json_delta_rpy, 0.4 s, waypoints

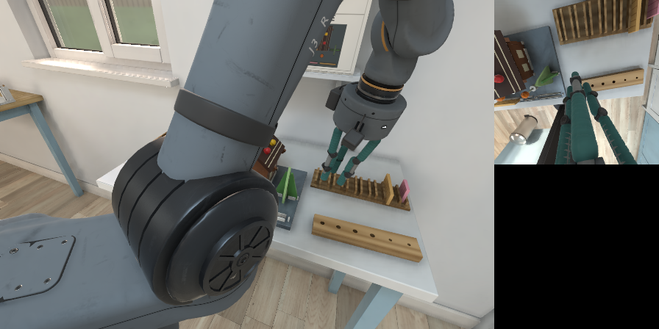R 505 -247 945, 16 12 -98, 53 -85 -2, 27. Base. Camera 48 -207 1248, 77 29 -56, 36 -93 1

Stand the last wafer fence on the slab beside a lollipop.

{"arm": {"position": {"x": 74.4, "y": -127.8, "z": -17.7}, "rotation": {"roll": -0.6, "pitch": -0.9, "yaw": -25.3}}, "base": {"forward": 0.0, "left": -0.1, "turn_left": 0.0}}
